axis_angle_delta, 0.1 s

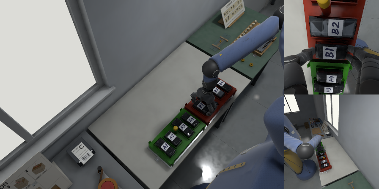R 519 -273 93, 1 0 -100, -99 -12 -1, 95, tips 0 -61 177, 15 56 178, -15 57 178. Base. Camera 153 425 1402, 44 -31 -84, -64 -76 -6

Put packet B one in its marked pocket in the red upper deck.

position: 0.0 0.0 -0.5; rotation: 0.39 0.09 -0.92 0.1; gripper: 8.1; thumb: 0.0 1.1 0.0; index: 0.0 -0.9 0.0; middle: 0.0 -0.9 0.0
base: 0.0 0.0 0.0
